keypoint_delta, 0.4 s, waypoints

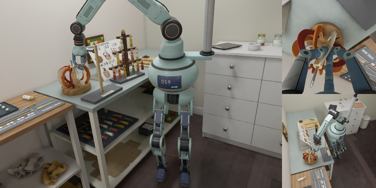R -415 353 1305, -14 98 11, -46 3 -89, 1, tips 0 -11 146, 5 4 146, -6 4 146. Base. Camera 1283, -3 40 92, 100 7 0

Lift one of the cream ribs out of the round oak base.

R499479500504500506497500494t500517491i482486486m517487487 B500500500
